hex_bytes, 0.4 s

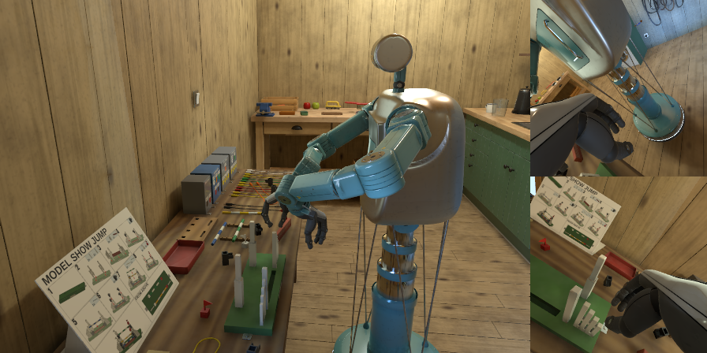R 28 576 1289, -3 98 -21, -98 1 19, 20, tips 15 29 124, 21 64 126, 4 64 126. L 146 568 1125, 0 100 0, -68 0 -73, 28, tips 15 -26 124, 21 -69 126, 4 -68 126. Base. Camera 725, 0 30 95, 100 1 0

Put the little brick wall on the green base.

39C8FE6AB79B76BA14C918008008008008008008008008005525FD89C8057F63B9B5B800800800800800800800800800800800800
